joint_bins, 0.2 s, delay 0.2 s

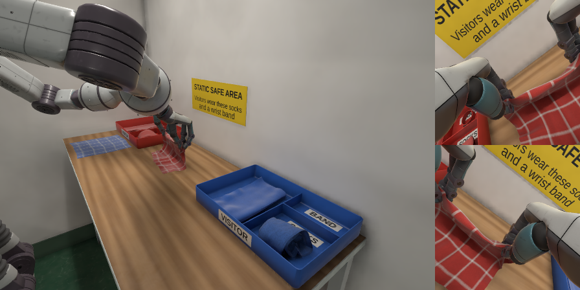R joints 82 41 -104 102 29 -54 81, 712 -105 109, 9 1 -100, 99 11 9, 0, tips 21 48 153, 29 63 155, 4 58 153. L joints 45 31 -52 100 19 -70 45, 722 78 117, 10 0 -100, -99 12 -10, 0, tips 21 -46 154, 32 -62 155, 7 -60 153. Torso joints 570. Base. Camera 262 -967 477, 56 75 -36, 80 -59 1

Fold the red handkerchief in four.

122 125 130 121 115 133 133 0 128 128 128 128 128 128 128 128 128 126 126 128 120 121 139 129 0 128 128 128 128 128 128 128 128 128 128 128 128 128
